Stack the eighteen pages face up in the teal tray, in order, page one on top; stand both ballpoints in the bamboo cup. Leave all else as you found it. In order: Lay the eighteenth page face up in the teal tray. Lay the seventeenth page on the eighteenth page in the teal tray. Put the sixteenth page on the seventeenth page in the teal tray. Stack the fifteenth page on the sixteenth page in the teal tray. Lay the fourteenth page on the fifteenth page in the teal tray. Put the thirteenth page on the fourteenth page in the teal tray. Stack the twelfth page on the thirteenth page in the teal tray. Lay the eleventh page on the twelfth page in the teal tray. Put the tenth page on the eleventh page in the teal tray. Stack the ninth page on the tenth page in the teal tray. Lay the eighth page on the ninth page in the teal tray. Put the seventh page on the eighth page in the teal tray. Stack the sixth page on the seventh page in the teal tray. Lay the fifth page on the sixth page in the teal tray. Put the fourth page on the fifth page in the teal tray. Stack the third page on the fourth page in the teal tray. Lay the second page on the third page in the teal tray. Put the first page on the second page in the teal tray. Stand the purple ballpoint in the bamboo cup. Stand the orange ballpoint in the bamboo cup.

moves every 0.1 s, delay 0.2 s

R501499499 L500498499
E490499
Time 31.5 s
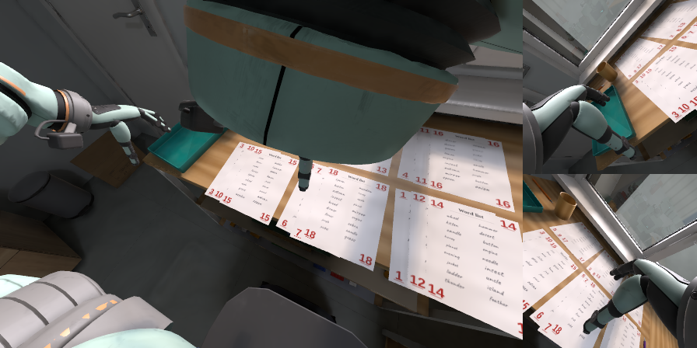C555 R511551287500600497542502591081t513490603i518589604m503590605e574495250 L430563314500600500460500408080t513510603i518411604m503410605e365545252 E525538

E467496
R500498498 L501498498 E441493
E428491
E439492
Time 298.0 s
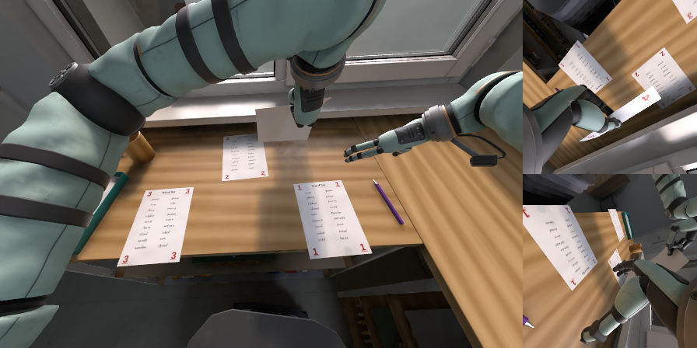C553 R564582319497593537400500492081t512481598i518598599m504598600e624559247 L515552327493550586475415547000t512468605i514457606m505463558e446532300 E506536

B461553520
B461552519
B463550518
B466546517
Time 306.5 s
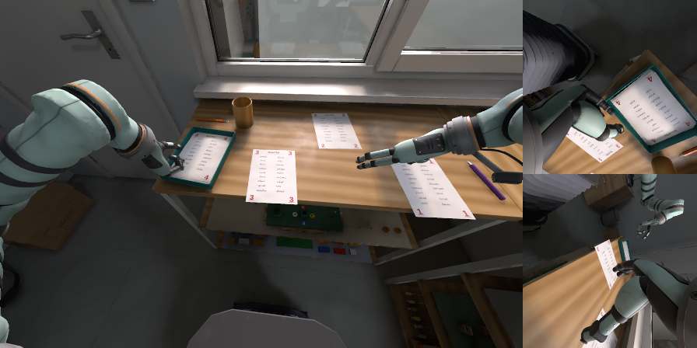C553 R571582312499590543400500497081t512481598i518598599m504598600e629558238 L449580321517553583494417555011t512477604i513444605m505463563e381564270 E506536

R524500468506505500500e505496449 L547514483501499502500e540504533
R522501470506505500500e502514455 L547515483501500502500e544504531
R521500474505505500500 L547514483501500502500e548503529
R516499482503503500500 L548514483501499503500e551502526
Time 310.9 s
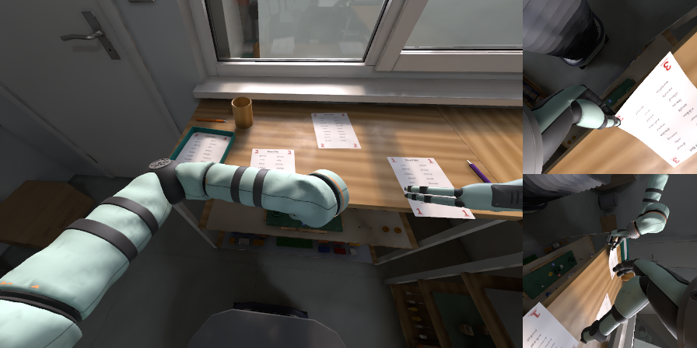C553 R588583292506582557400500510081t512481598i518598599m504598600e633560200 L519604308507550586504413550000t513465605i514455606m505463563e450572297 E506536

L500454512i501507498m500500497e502470505
L500453514e502467504
L500452514m500500498e502467502
L500453514e503469501
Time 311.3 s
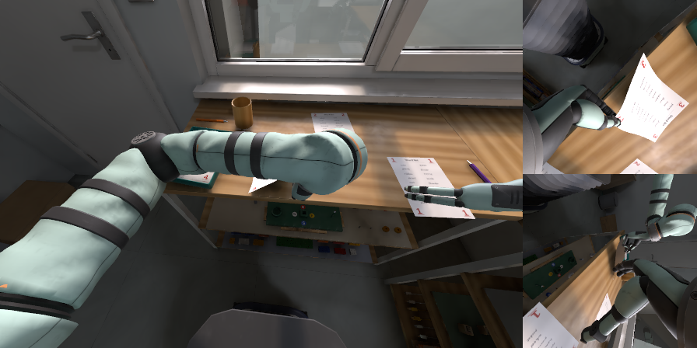C553 R588583292506582557400500510081t512481598i518598599m504598600e633560200 L519586312507550586504414550000t513465605i514456606m505463559e451557301 E506536

L500452514e504469499
L500453513
L500456511
L500462508
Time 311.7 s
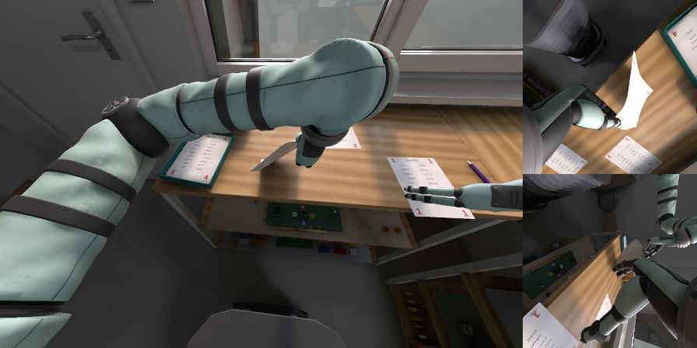C553 R588583292506582557401500510081t512481598i518598599m504598600e633560201 L519566319507550586504414550000t513465605i514456606m505463558e452542301 E506536

L499473505
L499484502
hold
hold
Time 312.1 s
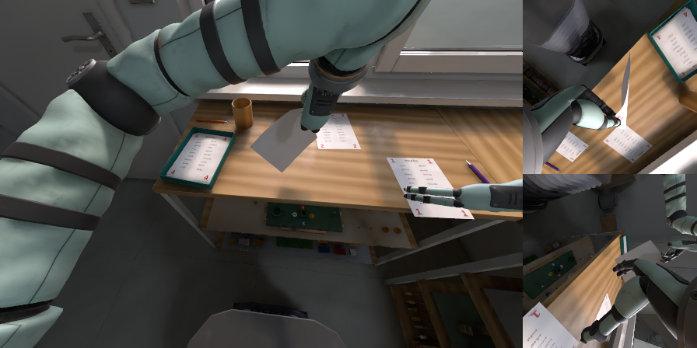C553 R588583293506582557401500510081t512481598i518598599m504598600e633561201 L520551324507550586504414550000t513465605i514456606m505463558e453531300 E506536

hold
L498498499
hold
hold
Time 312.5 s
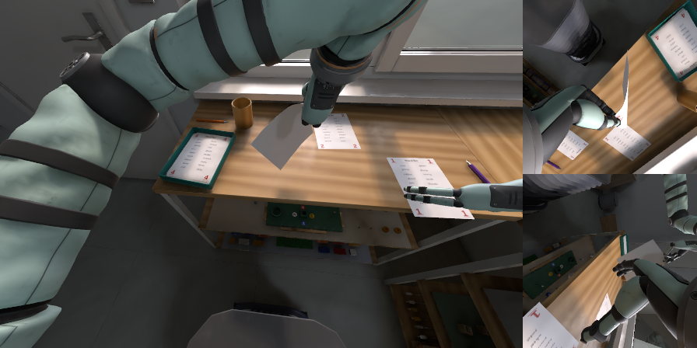C553 R588583293506582557400500510081t512481598i518598599m504598600e633560201 L520549324507550586504414550000t513465605i514456606m505463558e453530299 E506536

L499499499
hold
hold
hold
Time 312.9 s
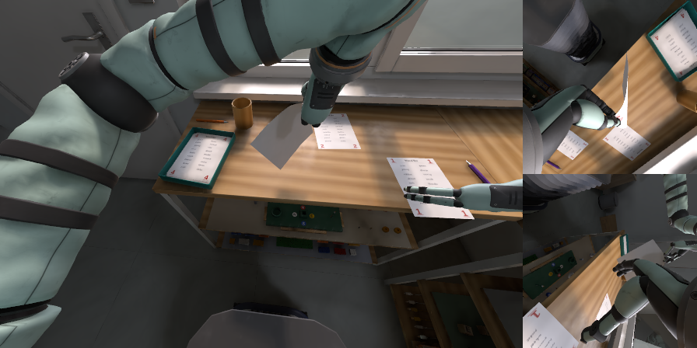C553 R588583293506582557400500510081t512481598i518598599m504598600e633560201 L520549324507550586504413550000t513465605i514456606m505463558e453530300 E506536

hold
hold
hold
hold
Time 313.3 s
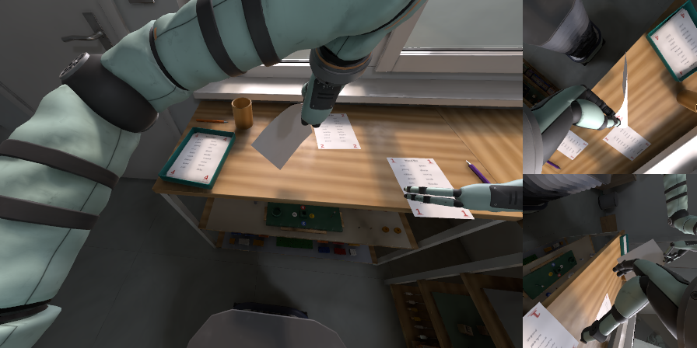C553 R588583293506582557400500510081t512481598i518598599m504598600e633560201 L520549324507550586504413550000t512465605i514456606m505463558e453530299 E506536

hold
hold
hold
hold
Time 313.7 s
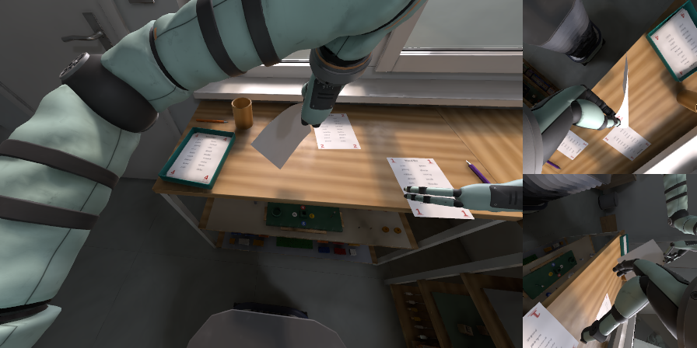C553 R588583293506582557400500510081t512481598i518598599m504598600e633560201 L520549324507550586504413550000t512465605i514456606m505463558e453530299 E506536

hold
hold
hold
hold
hold
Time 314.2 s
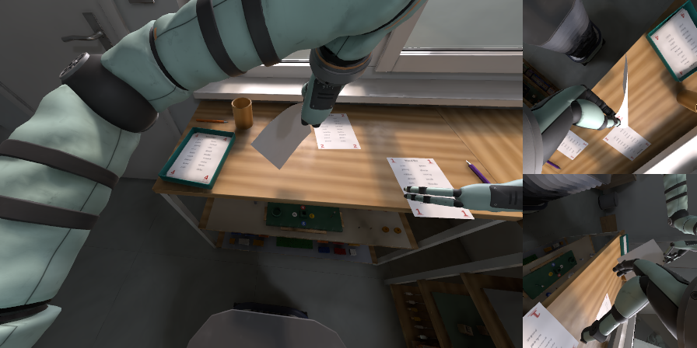C553 R588583293506582557400500510081t512481598i518598599m504598600e633560201 L520549324507550586504413550000t512465605i514456606m505463558e453530299 E506536

hold
hold
hold
hold
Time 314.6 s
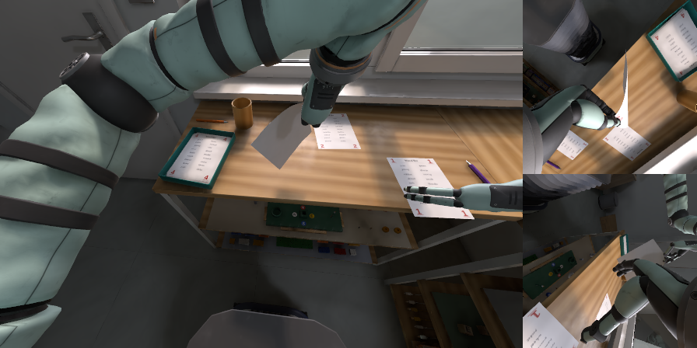C553 R588583293506582557400500510081t512481598i518598599m504598600e633560201 L520549324507550586504413550000t512465605i514456606m505463558e453530300 E506536

hold
hold
hold
hold
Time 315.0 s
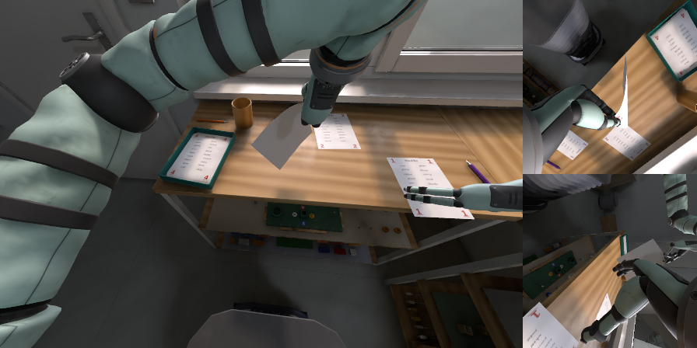C553 R588583293506582557400500510081t512481598i518598599m504598600e633560201 L520549324507550586504413550000t512465605i514456606m505463558e453530299 E506536

hold
L496498501
L478498508500502500500
L459499516500503500500e461507505
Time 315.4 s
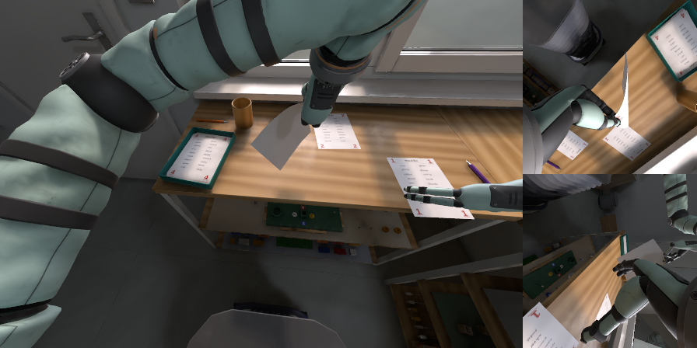C553 R588583293506582557400500510081t512481598i518598599m504598600e633560201 L520549324507550586504413550000t512465605i514456606m505463558e453530299 E506536

L450499520500504499500
L450498521500504500500
R499498499 L452498520500503500500
L452498520500503500500
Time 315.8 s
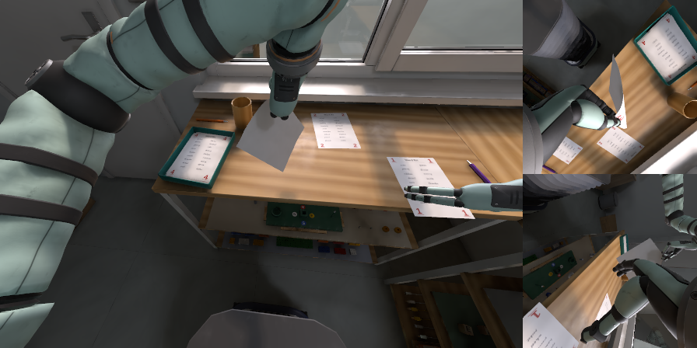C553 R588583292506582557400500510081t512481598i518598599m504598600e633560200 L505549330511550586506413550000t512465605i514456606m505463558e438532301 E506536

L451498520500504501500e465520494
L451499520500504501500
L451499521500503500500t501493498
L452499520500503500500e470511489
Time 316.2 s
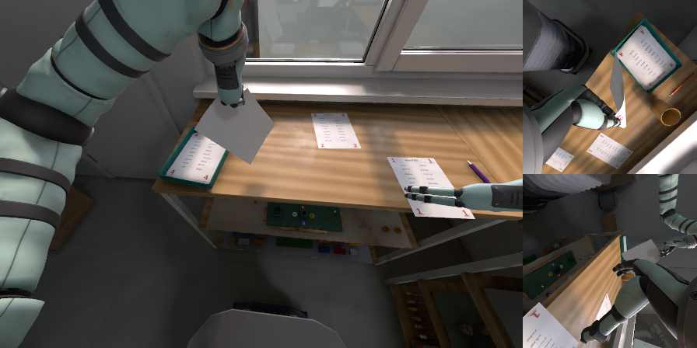C553 R588583292505582557400500510081t512481598i518598599m504598600e633560200 L484549340516550585509414549000t512465605i514456606m505463558e420539299 E506536

L454499519501503500500e474509489
L457498518501503500500e480511490
L462498515e486510493
L469499512e491509495
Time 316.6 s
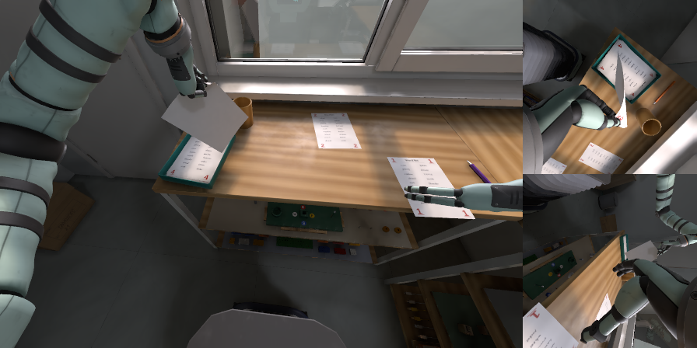C553 R588583292506582557400500510081t512481598i518598599m504598600e633560200 L464549349521550584512413549000t512465605i514456606m505463558e407544294 E506536

L476504507
L482508501
L490516491
L496523482
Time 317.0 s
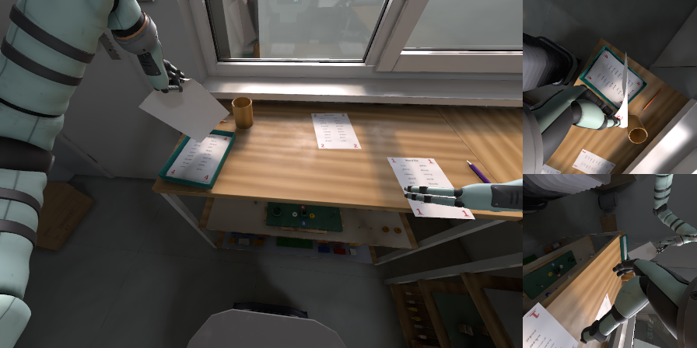C553 R588583292506582557400500510081t512481598i518598599m504598600e633560200 L450550355523550584512413549000t512465605i514456606m505463558e401548291 E506536

L500527474
L503528469
L506531467e488522487
L507535467499501500500
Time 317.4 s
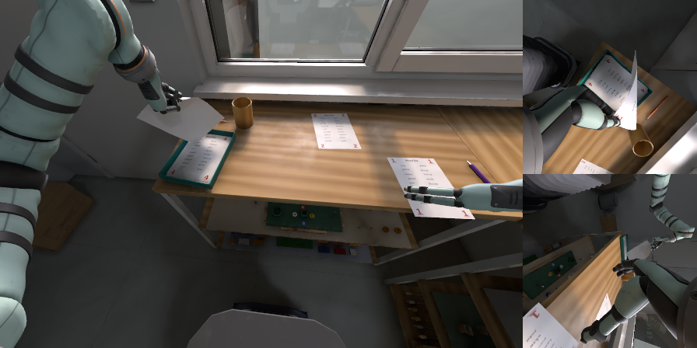C553 R588583292506582557400500510081t512481598i518598599m504598600e633560200 L447560348522549584512413548000t512465605i514456606m505463558e395555286 E506536

L507539470498501500500
L506541474
L505541480498500500500e500531488
L504541485498500501500e504533489
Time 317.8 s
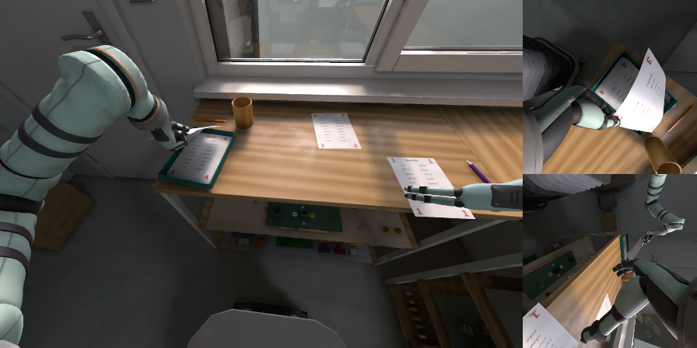C553 R588583292506582557400500510081t512481598i518598599m504598600e633560201 L450575334522550584513413548000t512465605i514456606m505463558e389564279 E506536

L504537489498500501500e505531489
L503531492
L501520495499500500500
L500511497
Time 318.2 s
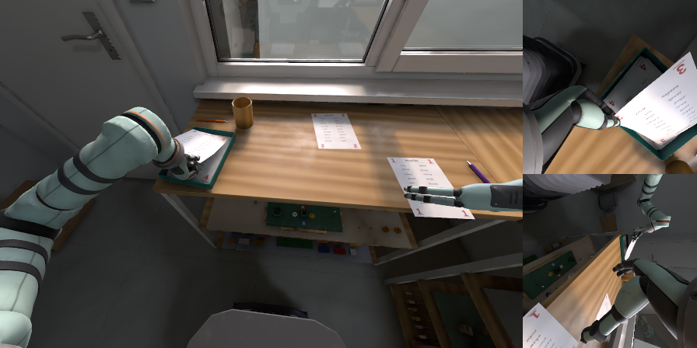C553 R588583293506582557400500510081t512481598i518598599m504598600e633560201 L452594328522552582514415550000t512465605i514457606m505463558e389578274 E506536

hold
hold
hold
L502498504
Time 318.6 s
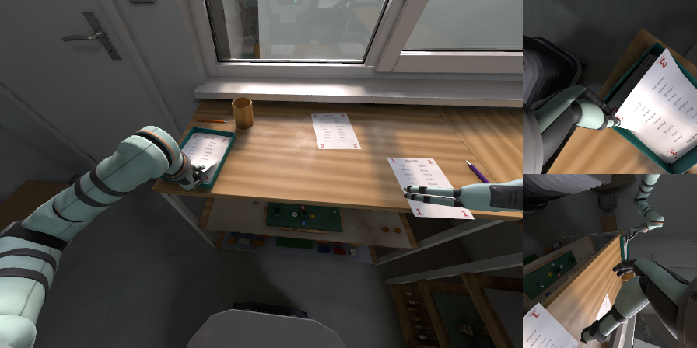C553 R588583293506582557400500510081t512481598i518598599m504598600e633560201 L453600326522553582514415551000t512465605i514457606m505463558e390583271 E506536

L504498508t501494498
L503497506t500498499i500502499m500500501
L501496502t500506499i499494500m500500503
L500495501t501511499i499488500m500500504
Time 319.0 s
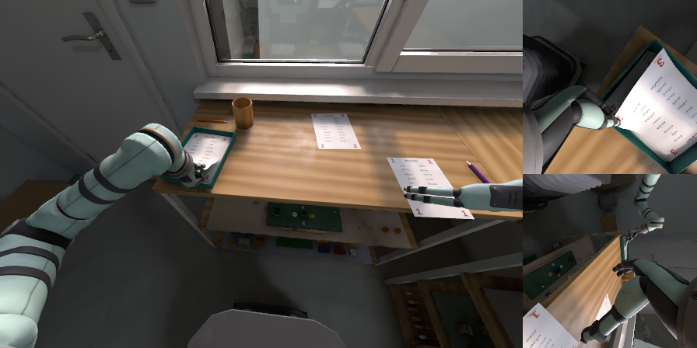C553 R588583293506582557401500510081t512481598i518598599m504598600e633560201 L454600328522553582514415551000t512465605i514457606m505463558e391583273 E506536

L500495499t501511499i499484500m500500504
L498495493
L497496487t500504500i500495499
L496496485t500501500
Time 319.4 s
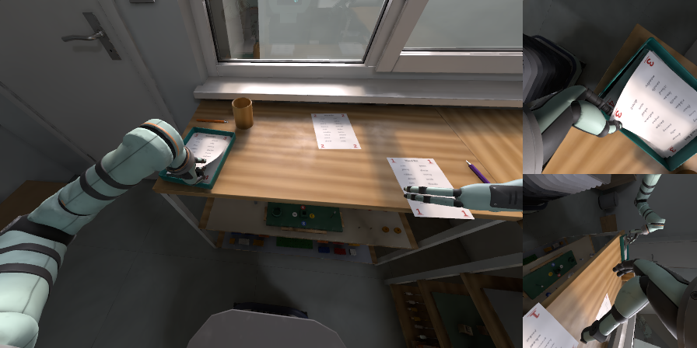C553 R588583293506582557400500510081t512481598i518598599m504598600e633560201 L454599329522553582514415551005t513474604i513449606m505463561e392582274 E506536

L496494485i500502500
L497486489e495490502
L498478495e497483507
L499472498e498476510
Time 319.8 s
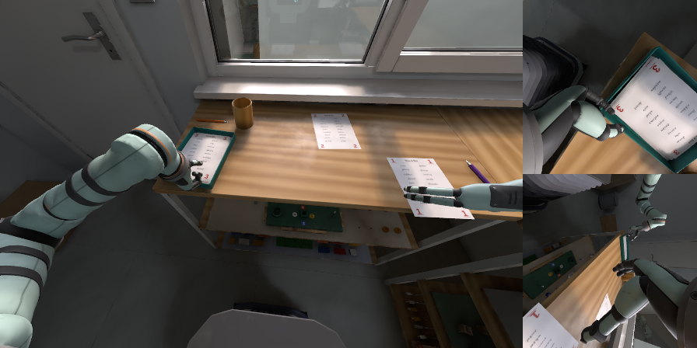C553 R588583293506582557400500510081t512481598i518598599m504598600e633560201 L453597323522553582514415551011t513477604i513444605m505463562e388579272 E506536

L499468498e499473510
L499467499e499473509
L500470499e500476508
L500479499e501484506
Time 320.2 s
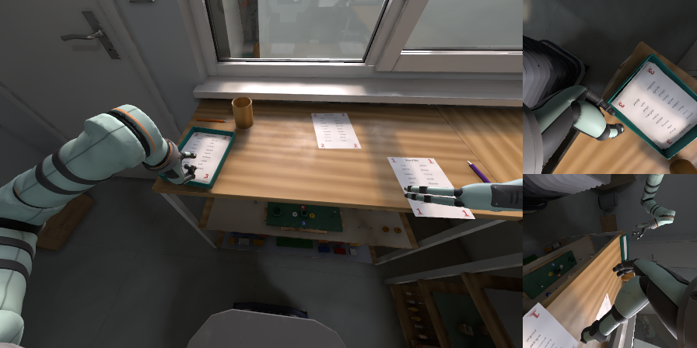C553 R588583292506582557400500510081t512481598i518598599m504598600e633560201 L453586322522553582514415551011t513477604i513444605m505463562e386569275 E506536

L499488500e501492503
L499494500e502498502
hold
hold
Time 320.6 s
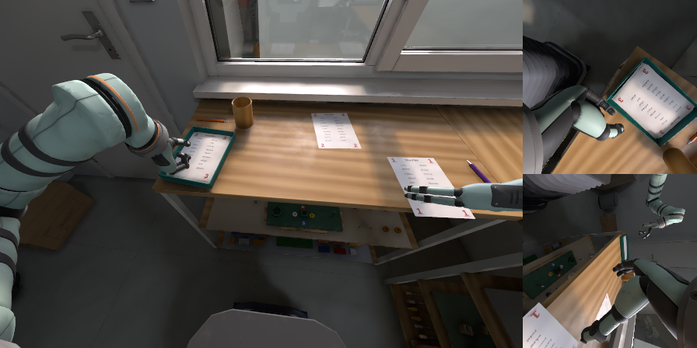C553 R588583292506582557400500510081t512481598i518598599m504598600e633560201 L453577322522553582514415551011t513477604i513444605m505463562e386561277 E506536

hold
B502497501
B508490503
B516479506
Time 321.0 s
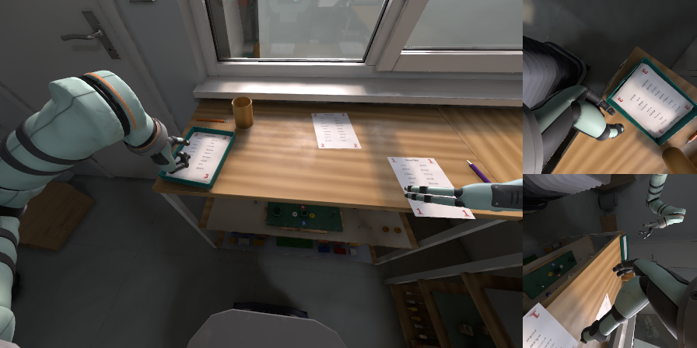C553 R588582292506582557400500510081t512481598i518598599m504598600e633560201 L453576322522553582514415551011t513477604i513444605m505463562e386561277 E506536

B524469509
B531461511
B535456512
B537453513
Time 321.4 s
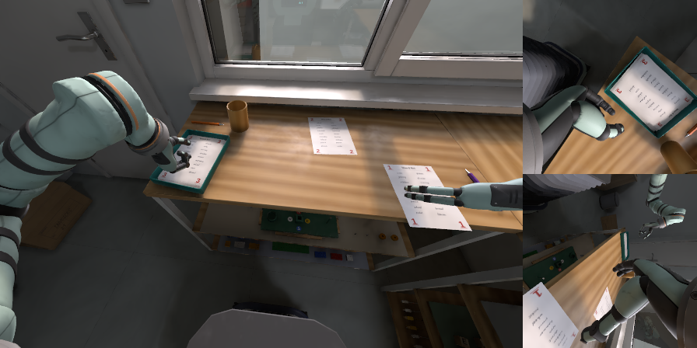C553 R589582293506582557401500510081t512481598i518598599m504598600e632560200 L453577323522553582513415551011t513477604i513444605m505463562e386561277 E506536

B537453513
B534457512
B530462511
B524469509
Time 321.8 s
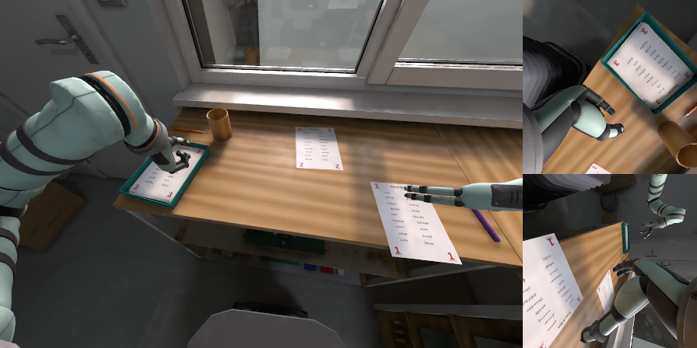C553 R588583292506582557400500510081t512481598i518598599m504598600e630560198 L452576322522553582514415551011t513477604i513444605m505463562e384561276 E506536

B516479506
B508490502
hold
hold
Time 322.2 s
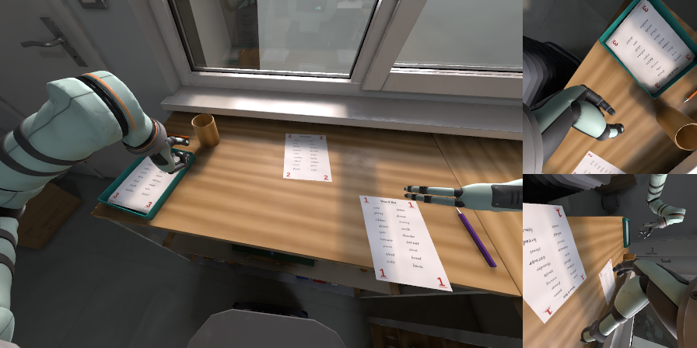C553 R587583292505582557400499510081t512481598i518598599m504598600e631560199 L452576321522553582514415551011t513477604i513444605m505463562e384560275 E506536

hold
hold
R488503511494500501500t500499500i500502499m500502499 L517503499499499500500t500501500i500498500
R473504521489500502500t500497499i500503499 L532506497498498500500t500504500i500496500
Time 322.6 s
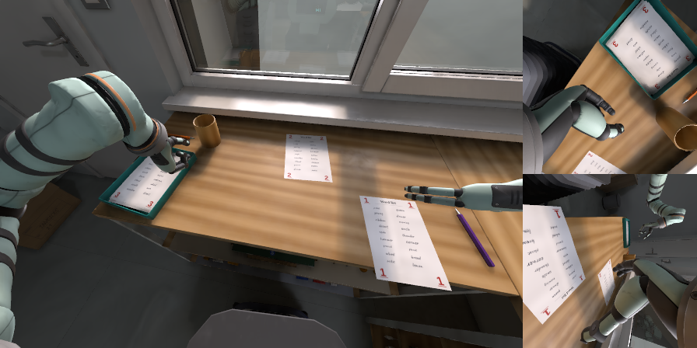C553 R588582292506582557400500510081t512481598i518598599m504598600e634560201 L453576322522553582514415551011t513477604i513444605m505463562e387561277 E506536

R471505524488500501500m500502499 L535507497498498501500
R476504522489501501500i500501499 L532506496498499500500
R478502519490501502500e496518543 L530505495498499500500
R476502518490500502500 L530505495498499500500
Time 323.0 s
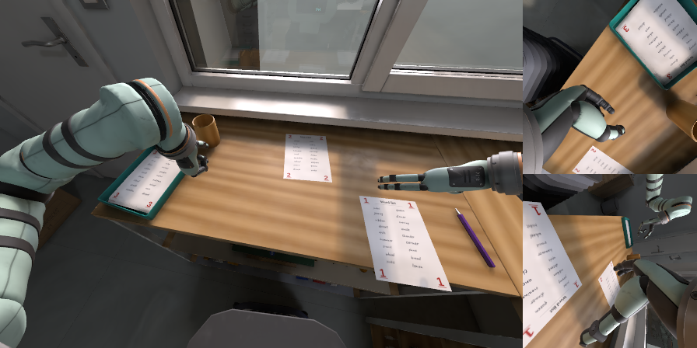C553 R578585301505590544401500510081t512478597i518601598m504600599e634545215 L465580321519555581513417554016t513481604i513441605m505463562e395559285 E506536

R471505524488500502500 L537506496497499500500e536505519
R463506531485500502500 L545509496497498500500e545506521
R458507535484500502500 L550511496497497500500e550504519
R457507535483501502500 L551510495497498500500e552504515
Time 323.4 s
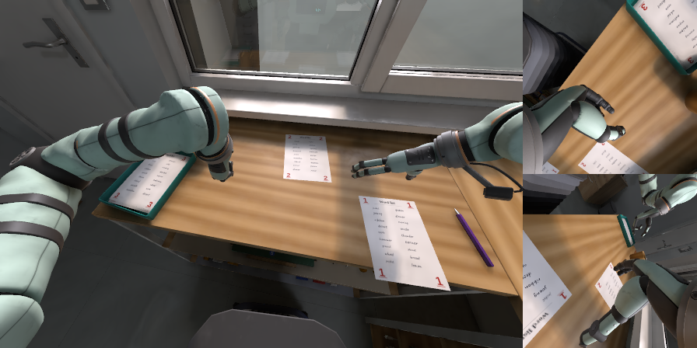C553 R566588311502596527401499511081t513478597i518600597m504600599e630555236 L481583320517559579512419557017t513481604i513440605m505463562e408559294 E506536

R458508533483501502500 L551509493497498500500e552505510
R459508533484500502500 L551510493496498500500e552507505
R463512529487501502500 L551510494496498499500e551508501
R469519523489501501500 L550511494497498499500e551510497
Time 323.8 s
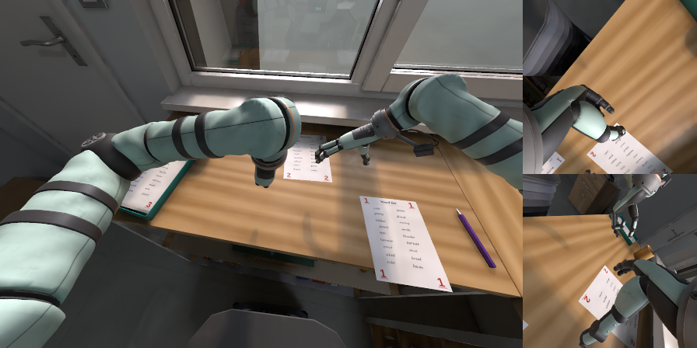C553 R548593325499600500401499511081t512478597i518600597m504600599e614561263 L503588317512563577511422562017t513481604i513440605m505463562e431559300 E506536

R478524515493501501500 L545513497498498500500e545513493
R486526506 L537516501498498499500
R493521501500500501500 L524520505
R496512500 L512523509499500499500
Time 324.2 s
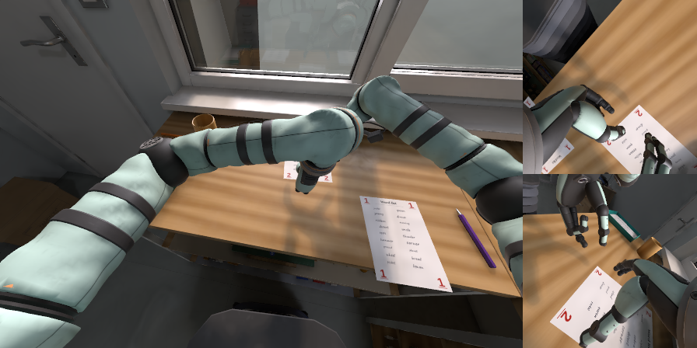C553 R536602334498599484401500512081t512478597i518600597m504600599e596564276 L524595316509566574509425566017t513481604i513440605m505463562e454562299 E506536

R497505500 L504518509
L500510506
L500504502
hold
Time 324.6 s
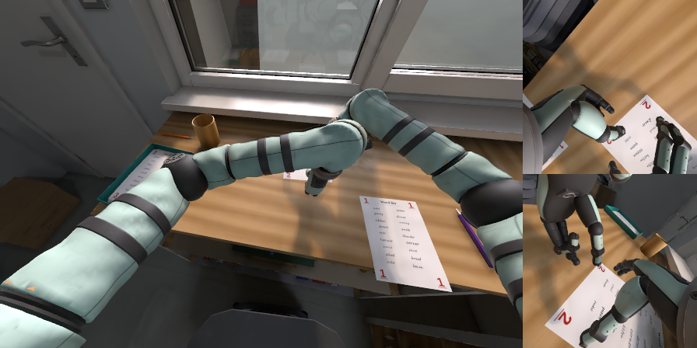C553 R534607334497599484401499512081t512478597i518600597m504600599e594568277 L530604319508567573508426567017t513481604i513440605m505463562e461569296 E506536

hold
L498498500
hold
hold
R498506498
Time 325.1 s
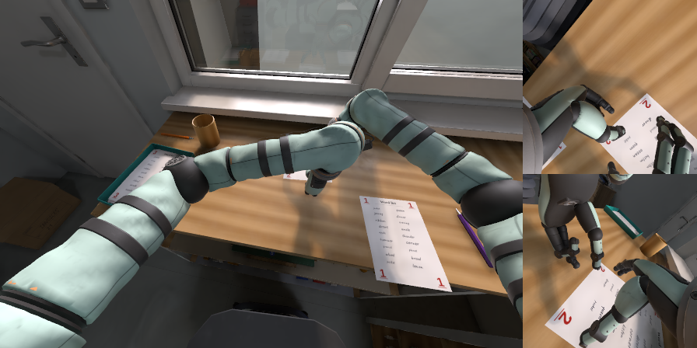C553 R535607334497599485401499512081t512478597i518600597m504600599e594568277 L530605320509567573508426567017t513481604i513440605m505463562e461570295 E506536

R497514498500501500500
R498513499
R499507499
R499502499
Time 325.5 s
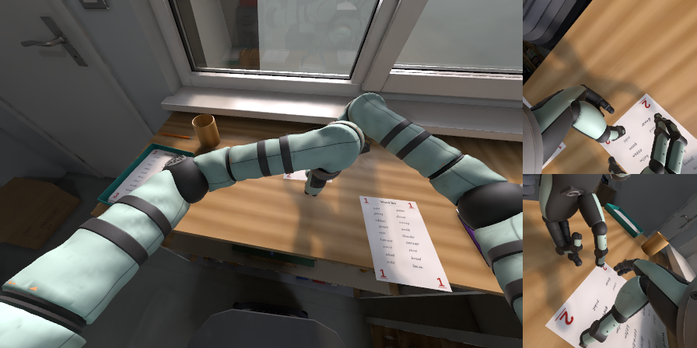C553 R534611334497599484401499512081t512478597i518600597m504600599e593570277 L530605320509567573508426567017t513481604i513440605m505463562e461570295 E506536

R499501498500500499500t500502501i500498501m500499501
R498500499t500504502i500499501
R497500499t500507503i500497502m500497501
R497500499t500510504i500495502m500496501
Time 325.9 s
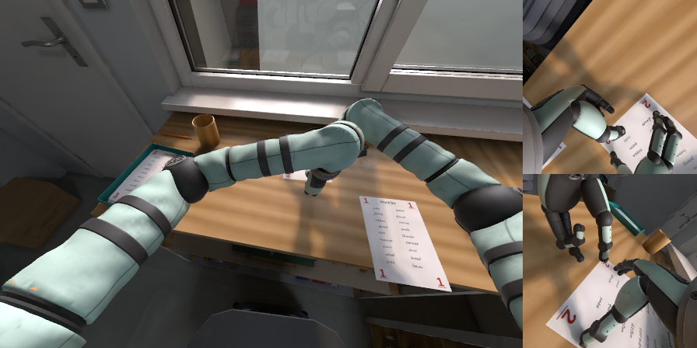C553 R534613335496599485401498513081t512478597i518600598m504601598e593571277 L530605320509567573508426567017t513481604i513440605m505463562e461570295 E506536

R497500499
R497500499
R497500499
Rt500506502
